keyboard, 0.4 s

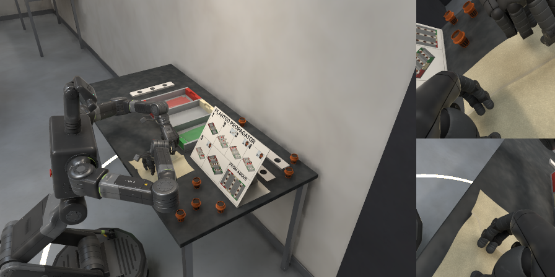R -272 1113 1274, 0 100 -1, -55 1 84, 31, tips 14 24 124, 24 70 125, 6 71 125, -10 40 66, -22 39 60. L -199 1112 1425, -1 100 0, -54 -1 84, 32, tips 15 -24 124, 24 -70 125, 6 -70 125, -10 -40 66, -22 -39 60. Base. Camera 1157, 0 59 81, 100 -1 0

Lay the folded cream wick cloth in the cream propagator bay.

R> a14 f1 w23 L> d27 f1 s14
